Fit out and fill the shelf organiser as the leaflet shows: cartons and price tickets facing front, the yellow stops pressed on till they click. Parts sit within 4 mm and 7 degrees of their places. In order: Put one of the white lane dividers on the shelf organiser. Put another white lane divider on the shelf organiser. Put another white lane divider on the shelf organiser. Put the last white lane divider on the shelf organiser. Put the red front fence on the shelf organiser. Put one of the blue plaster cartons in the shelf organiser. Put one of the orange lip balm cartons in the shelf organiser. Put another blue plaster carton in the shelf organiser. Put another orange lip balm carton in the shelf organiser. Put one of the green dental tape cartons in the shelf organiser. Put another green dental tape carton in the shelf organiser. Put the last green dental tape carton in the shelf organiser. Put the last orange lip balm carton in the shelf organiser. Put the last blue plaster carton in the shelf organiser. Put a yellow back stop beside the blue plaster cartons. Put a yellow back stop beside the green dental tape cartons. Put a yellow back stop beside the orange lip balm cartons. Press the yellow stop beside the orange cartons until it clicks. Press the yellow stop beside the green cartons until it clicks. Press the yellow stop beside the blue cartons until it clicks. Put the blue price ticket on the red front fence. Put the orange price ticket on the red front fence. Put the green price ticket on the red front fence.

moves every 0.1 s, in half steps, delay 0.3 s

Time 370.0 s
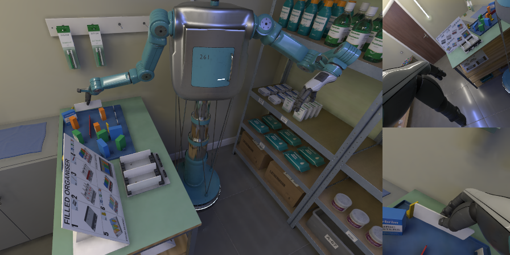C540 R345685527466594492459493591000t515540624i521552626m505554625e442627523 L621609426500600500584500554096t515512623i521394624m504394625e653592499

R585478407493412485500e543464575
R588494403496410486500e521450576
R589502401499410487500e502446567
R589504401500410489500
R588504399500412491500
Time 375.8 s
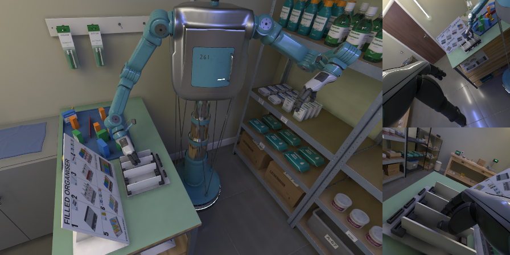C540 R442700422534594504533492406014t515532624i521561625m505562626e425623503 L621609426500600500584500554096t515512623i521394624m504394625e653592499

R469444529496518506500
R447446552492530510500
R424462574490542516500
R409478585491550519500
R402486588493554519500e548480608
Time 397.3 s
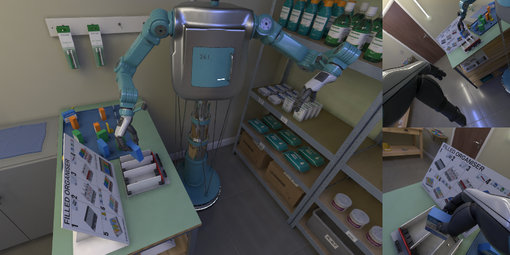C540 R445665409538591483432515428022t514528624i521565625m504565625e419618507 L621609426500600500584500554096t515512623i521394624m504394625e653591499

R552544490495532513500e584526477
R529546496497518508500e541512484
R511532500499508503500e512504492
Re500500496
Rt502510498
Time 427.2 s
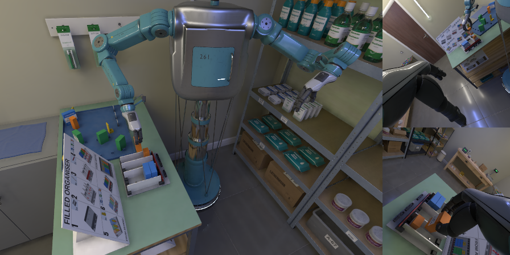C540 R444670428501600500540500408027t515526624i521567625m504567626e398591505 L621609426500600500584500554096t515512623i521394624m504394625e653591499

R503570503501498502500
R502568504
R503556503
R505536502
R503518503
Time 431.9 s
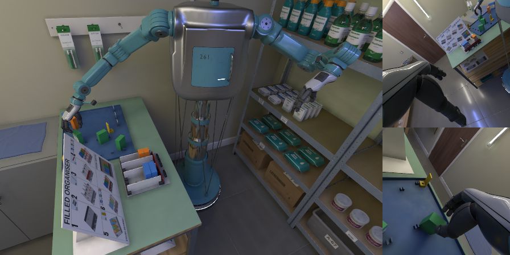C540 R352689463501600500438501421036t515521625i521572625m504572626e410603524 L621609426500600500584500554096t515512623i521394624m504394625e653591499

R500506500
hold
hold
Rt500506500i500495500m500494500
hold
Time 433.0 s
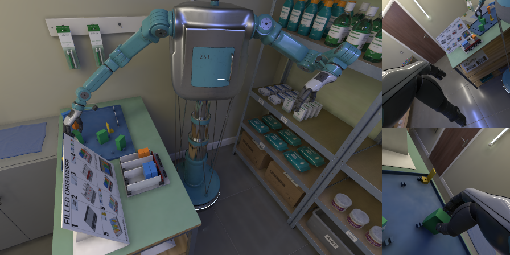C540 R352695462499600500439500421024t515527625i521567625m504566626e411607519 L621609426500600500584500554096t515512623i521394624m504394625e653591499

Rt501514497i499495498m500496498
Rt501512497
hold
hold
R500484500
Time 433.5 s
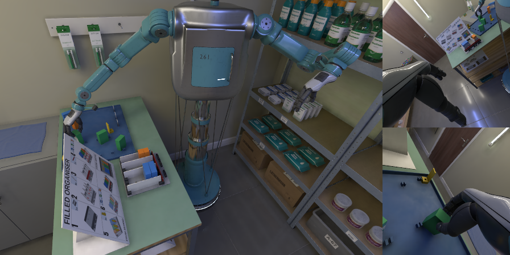C540 R352695462499600500439500421022t515528624i521565625m504565626e411607519 L621609426500600500584500554096t515512623i521394624m504394625e653591499

R502464499500498500500
R509434496499492498500
R523412487499482498500
R551412473498460496500e491456544
R580426458497440493500e506488528
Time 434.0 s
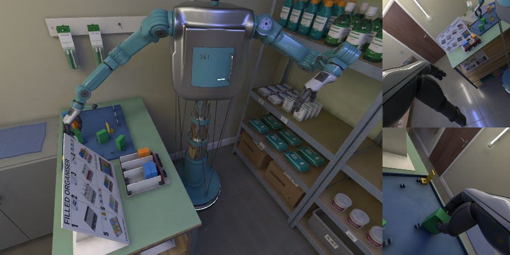C540 R352692462499600500439500421021t515529624i521565625m504565626e410604522 L621609426500600500584500554096t515512623i521394624m504394625e653591499

R598446449496426491500e510510508
R610462446496416491500
R615474444497412493500
R617482443499410492500
R620484444499410494500
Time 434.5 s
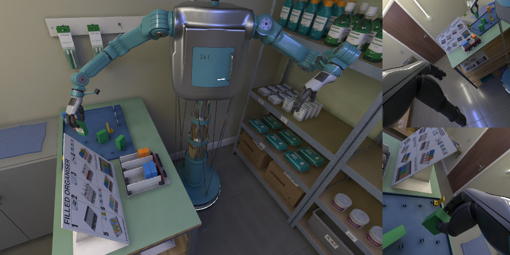C540 R368672454504600499476500403021t515529624i521565625m504565626e409597531 L621609426500600500584500554096t515512623i521394624m504394625e653592499

R620484446500410496500
R622486449499412498500t499510497i500493498
R623486451499412498500
R624484453497410499500
R622484454496410500500
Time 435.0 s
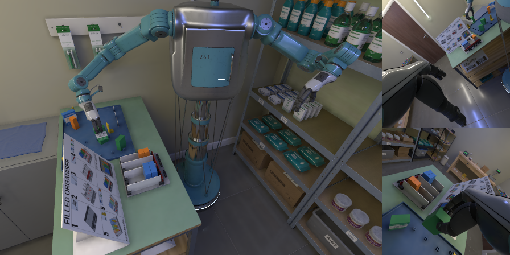C540 R399667439508600504555499416021t515529624i521565625m504565626e404598519 L621609426500600500584500554096t515512623i521394624m504394625e653591499

R623488458494412501500
R622492460494414501500
R617506463491416500500
R605522466490424498500
R575534477495448498500
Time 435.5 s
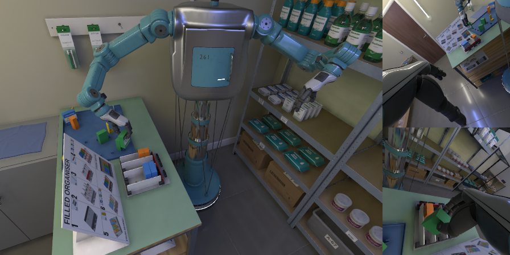C540 R432663427502600506599499483021t514528624i521565625m504565626e402599493 L621609426500600500584500554096t515512623i521394624m504394625e653591499

R541538488497472499500
R514526498
R503510501
hold
hold
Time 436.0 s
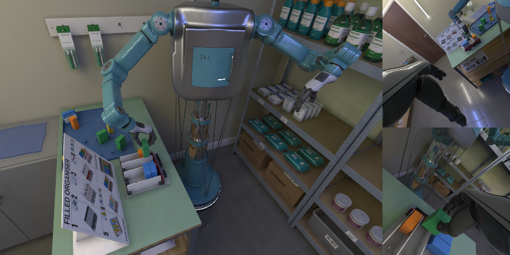C540 R455670420500600501592499539021t514528624i521565625m504565626e416609473 L621609426500600500584500554096t515512623i521394624m504394625e653591499

R502522499498498496500
R500548500498498495500t501510498
R501564502
R501570502499498498500
R501570502
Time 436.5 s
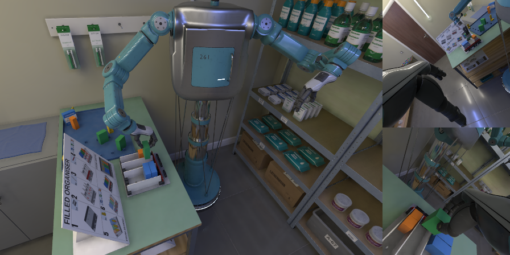C540 R455673420502600500592499540021t514528624i521565625m504565626e417610473 L621609426500600500584500554096t515512623i521394624m504394625e653591499

R501562502
R503546503
R503528503
R503512501
hold
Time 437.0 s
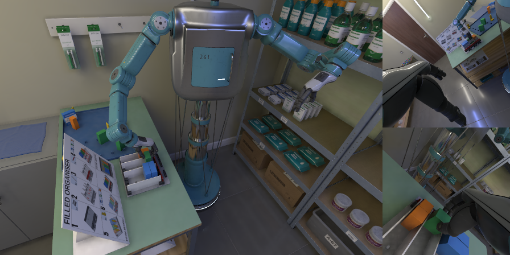C540 R456690420504600500591496541022t514528624i521565625m504565626e425616470 L621609426500600500584500554096t515512623i521394624m504394625e653592499

hold
hold
Rt501508498i500496499m500497499
Rt500503500i500499500m500499500
Rt500499500i500501500m500501500
Rt500499500i500501500m500501500
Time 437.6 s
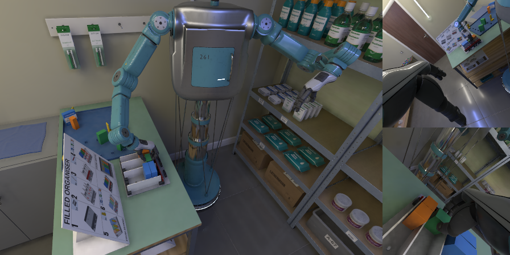C540 R456694421504600500591497541022t514528624i521565625m504565626e427617470 L621609426500600500584500554096t515512623i521394624m504394625e653592499

Rt500498500i500502500m500502500
Rt500498500i500503500m500503500
Rt500497500i500503500m500503500
Ri500502500m500503500
hold
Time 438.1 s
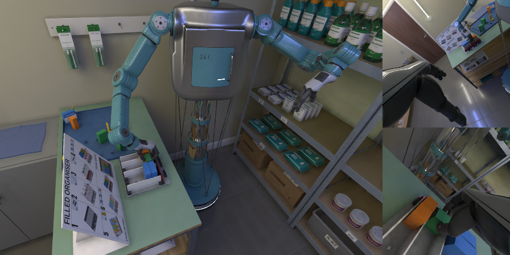C540 R456694421504600500591497541025t514526625i521567625m503566626e427617470 L621609426500600500584500554096t515512623i521394624m504394625e653592499

Rt501500500
R500496500
R500482500m501500499
R495468504500502500500
R474462520500514500500
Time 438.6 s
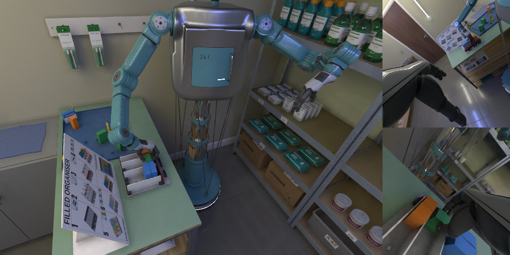C540 R456694421504600500591497541031t515524625i521569625m503570626e427617470 L621609426500600500584500554096t515512623i521394624m504394625e653592499

R446464542501530502500
R421476562500542504500
R405490576501550506500
R400496580501556506500
R400496580501556506500
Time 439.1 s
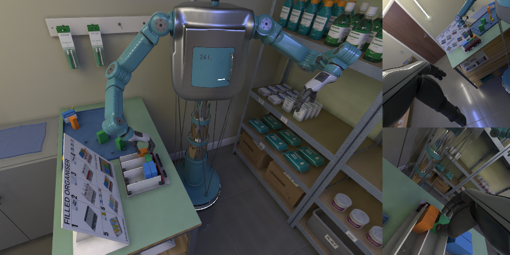C540 R448686427502600499596498527031t515524625i521569625m504570625e418613479 L621609426500600500584500554096t515512623i521394624m504394625e653592499

R402498579502552505500
R408502574504550505500
R429512556502538505500
R454520538502524505500
R478514519502512504500
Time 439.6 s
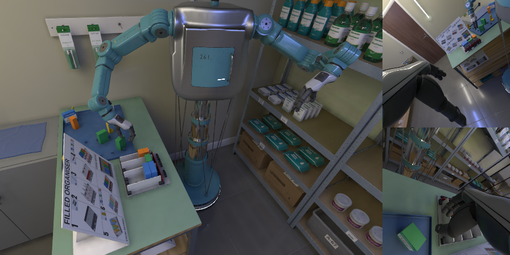C540 R422684448496600501597504478031t515524625i521569625m504570625e402599507 L621609426500600500584500554096t515512623i521394624m504394625e653592499

hold
hold
hold
R497518499500498500500t500497500i500503500m500502500
R497536497
R499540498502498499500
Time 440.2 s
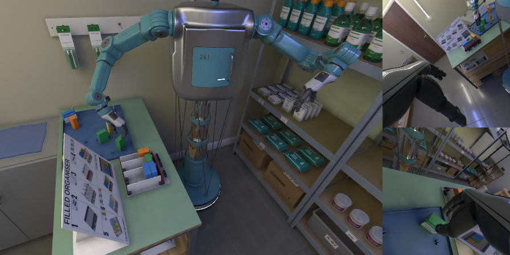C540 R413687455494600503592507462031t515524625i521569625m504570625e403597516 L621609426500600500584500554096t515512623i521394624m504394625e653592499

R500534500
R500520500
hold
hold
hold
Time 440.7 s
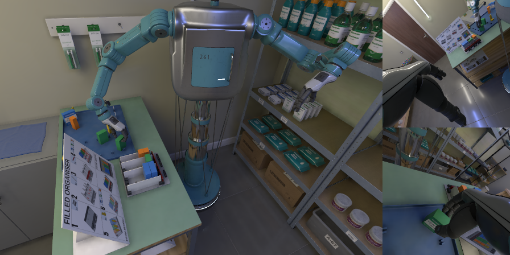C540 R413695455494600503593507464036t515521625i521572625m504572625e406602513 L621609426500600500584500554096t515512623i521394624m504394625e653592499

Rt500506500i500495500m500496500
hold
Rt500506500i500495500m500496500
Rt500505500i500495500m500496500
Rt500505500i500495500m500496500
Rt500500499i500499500m500496500
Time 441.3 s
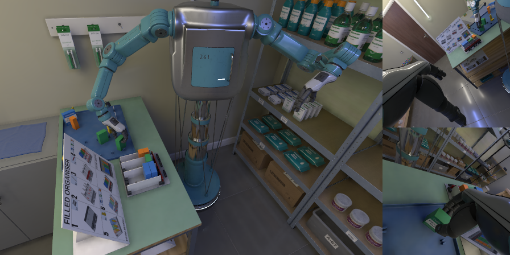C540 R413695455494600503593507464029t515525625i521569625m504569625e406603512 L621609426500600500584500554096t515512623i521394624m504394625e653592499

Rt500503499i500498499m499500500
Rt501507498i500496499
Rt501512497i500494498m500499499
Rt501512497i500493498m501497499
Rt501510498
hold
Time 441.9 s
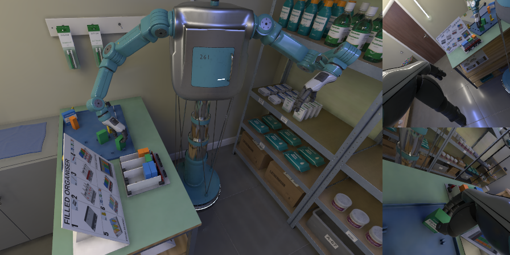C540 R413695455494600503593507464024t515528624i521566625m504566625e406603512 L621609426500600500584500554096t515512623i521394624m504394625e653592499

hold
R500480500
R499454498500502500500
R504430489501516502500
R511418482503532503500
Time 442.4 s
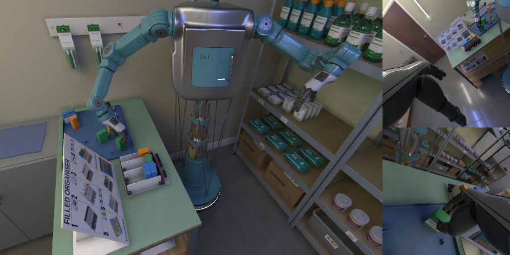C540 R413695455494600503593507464022t515529624i522565625m505566625e406603512 L621609426500600500584500554096t515512623i521394624m504394625e653592499

R518428472506544504500e476444515
R522448466506550504500e488468512
R521464464506552504500e501496513
R520474467505554502500
R522478466505554502500
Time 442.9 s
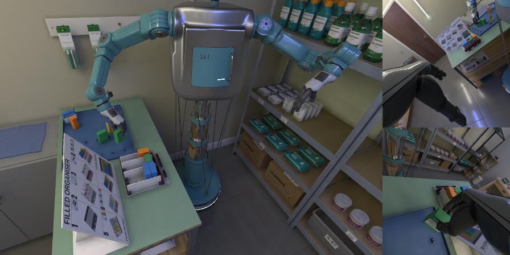C540 R415678451492599507583510445022t515529624i522565625m505566625e400590518 L621609426500600500584500554096t515512623i521394624m504394625e653591499

R523482468507554501500
R524484465507556501500
R525486463507560501500
R528488461506566499500
R531488457506572499500
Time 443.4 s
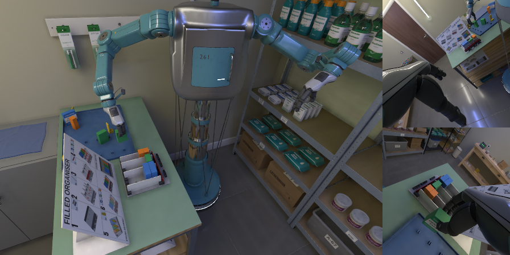C540 R421671442495599516547516414022t515529624i522565625m505566625e400590519 L621609426500600500584500554096t515512623i521394624m504394625e653591499

R536488453507580501500
R539490450507588501500
R542492448506590499500
R545494449506590499500
R547498453507588501500e577564417
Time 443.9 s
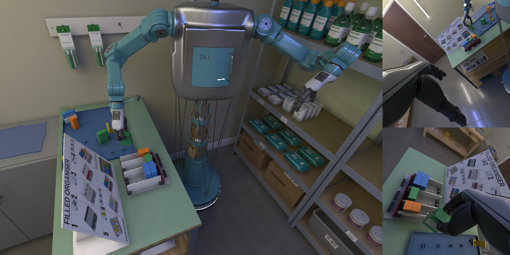C540 R429668432508597522487523404022t515529624i522565625m505566625e409606514 L621609426500600500584500554096t515512623i521394624m504394625e653591499

R546506455507582501500e579550418
R535518467504564500500e570536440
R526526480504542500500
R512520492503520501500
hold
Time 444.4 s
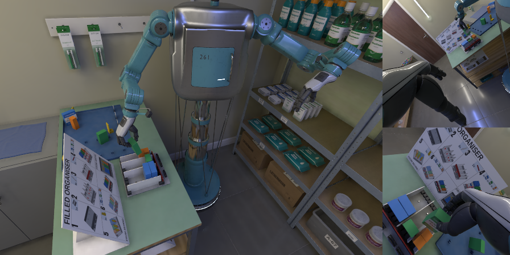C540 R441667418524596515421528445022t515529624i522565625m505566625e429625494 L621609426500600500584500554096t515512623i521394624m504394625e653592499

hold
R500500500
R500504500
R501524502498500501500
R504546505
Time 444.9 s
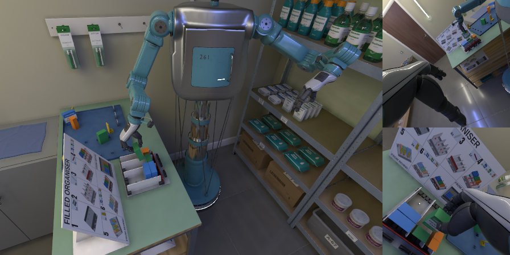C540 R445671415526596512412529462022t515529624i522565625m505566625e436628489 L621609426500600500584500554096t515512623i521394624m504394625e653592499

R504562505m500496498
R503570503499502503500
R503572501
R503564501
R503546503
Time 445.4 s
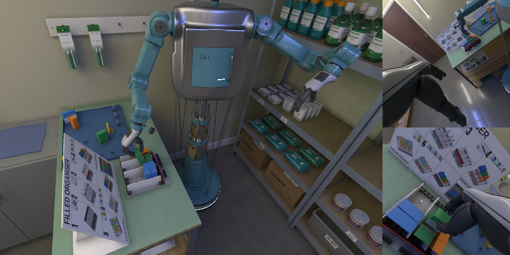C540 R445681415526596511412528462022t515529624i522565625m505566625e437629491 L621609426500600500584500554096t515512623i521394624m504394625e653592499

R505526502
R503512503
hold
R500500500
hold
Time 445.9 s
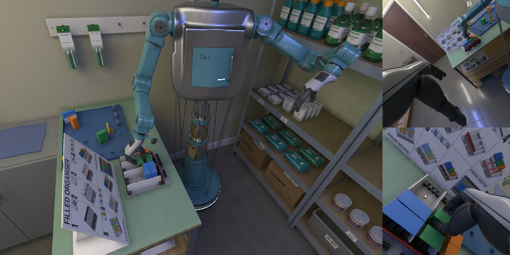C540 R446694416525596511411527462022t515529624i522565625m505566625e441631492 L621609426500600500584500554096t515512623i521394624m504394625e653592499

Rt501507498i499495499m500498499
Rt500503500i500498500m500499500
R500500500t500499500i500501500m500501500
Rt500499500i500501500m500501500
Rt500498500i500502500m500502500
Rt500498500i500503500m500503500
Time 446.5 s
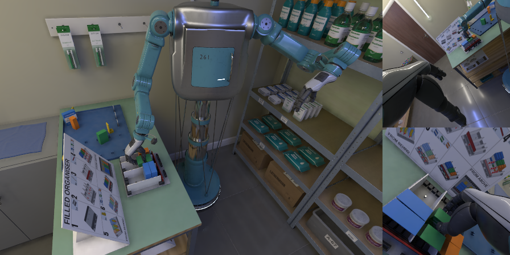C540 R447694416525596510411527462023t515528625i521566625m505566625e441631492 L621609426500600500584500554096t515512623i521394624m504394625e653592499

Rt500498500
Rt500498500i500501500m500501500
Rm500499500
hold
R500498500
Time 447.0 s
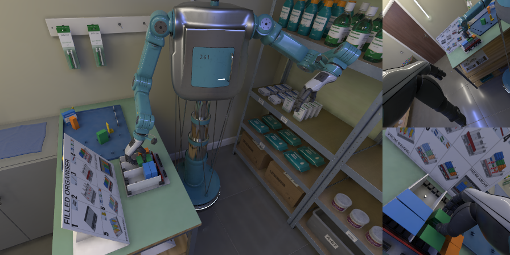C540 R446694416525596510411527462029t515525625i521569625m504570625e441631492 L621609426500600500584500554096t515512623i521394624m504394625e653592499

R500492500
R500484500
R500478500
R495474502502494499500t500499500e481492502
R470472511502474495500m500501500e449478514
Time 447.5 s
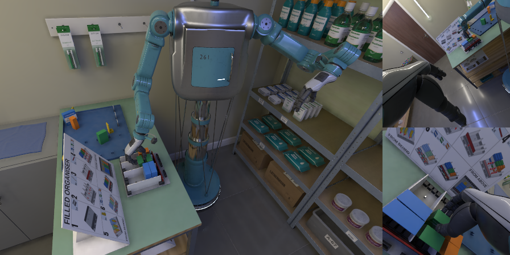C540 R447693416525596510411527462029t515525625i521569625m504568625e441631492 L621609426500600500584500554096t515512623i521394624m504394625e653592499

R443472524505450491500i500501500
R418482537507428490500
R405492547507414492500
R403496553505410496500
R405496558503412497500
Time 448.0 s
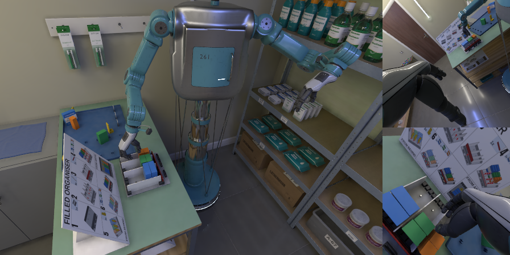C540 R438686420525595519425531442030t515524625i521569625m504569625e431626496 L621609426500600500584500554096t515512623i521394624m504394625e653591499

R412498562499418498500
R421498562493424499500
R432498559491432500500
R441498555491442500500
R452498548490452498500
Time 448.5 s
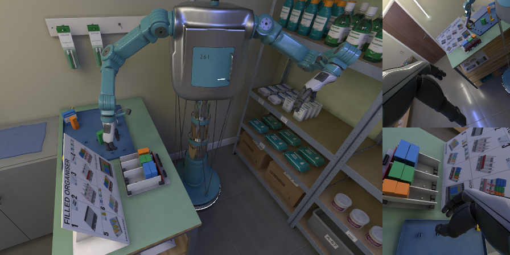C540 R413685436504594534490534407031t515524625i521570625m504569625e406604506 L621609426500600500584500554096t515512623i521394624m504394625e653591499

R458500543492458497500
R462500541492462497500
R465500540491464495500
R464500542489464494500
R463500545488464492500
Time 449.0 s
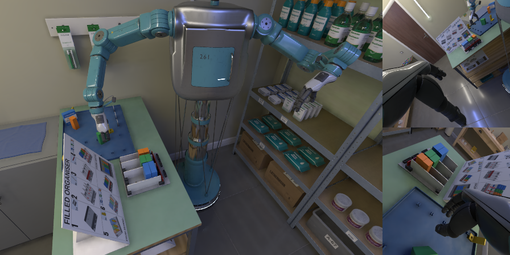C540 R398685449491597524536526410031t515524625i521570625m504569625e398587512 L621609426500600500584500554096t515512623i521394624m504394625e653591499

R462502548487462491500
R464506547489462490500
R472512539490470492500
R479516527493478494500
R489512514497488497500
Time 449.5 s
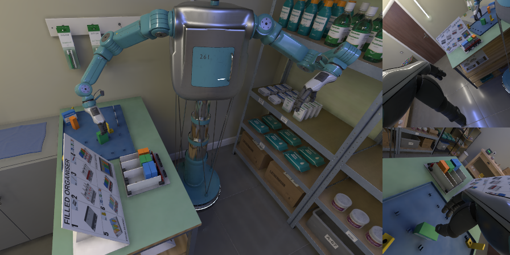C540 R389685461492599510565513425031t515524625i521570625m504569625e402592521 L621609426500600500584500554096t515512623i521394624m504394625e653591499

hold
hold
hold
R500518500t500498500i500503500m500503501
R500534500501500502500
R500538500
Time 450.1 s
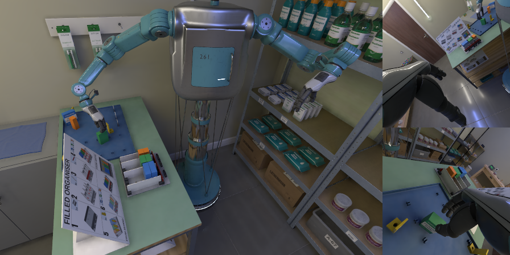C540 R385687465495600504575506434031t515524625i521570625m504569625e404597520 L621609426500600500584500554096t515512623i521394624m504394625e653591499

R500532500
R500520500
hold
hold
hold
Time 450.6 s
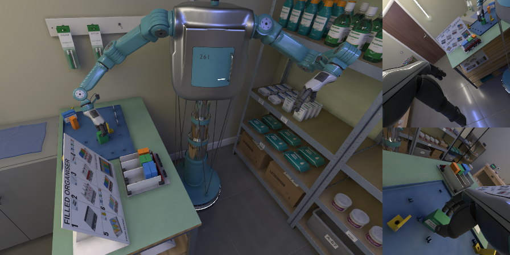C540 R385695465495600505575507434035t515522625i521573625m504572626e406602516 L621609426500600500584500554096t515512623i521394624m504394625e653591499

Rt501507500i500495500m500494500
hold
Ri500495500m500494500
Rt500505500i500494500m500494500
Rt499500500i500495500m500499500
Rt500501499i500499499m500498499
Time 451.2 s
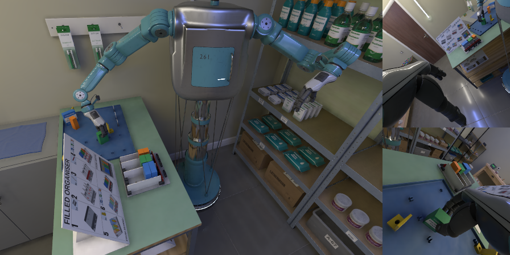C540 R385695465495600505575507434027t515526625i521569626m504568626e407603515 L621609426500600500584500554096t515512623i521394624m504394625e653591499

Rt500506498i499498499m500498498
Rt501511497i499497498m500496498
Rt501513497i499494499
Rm500496499
Rt501510498
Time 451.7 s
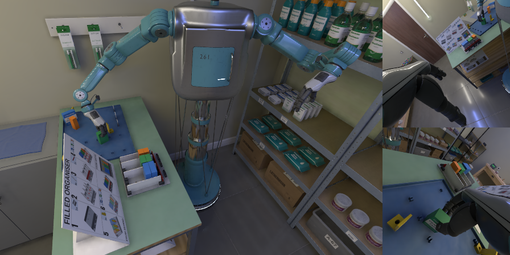C540 R385695465495600505575507434024t515527625i521566625m504566626e407603515 L621609426500600500584500554096t515512623i521394624m504394625e653591499

Ri500493498
Rm500495498
hold
hold
R500478500
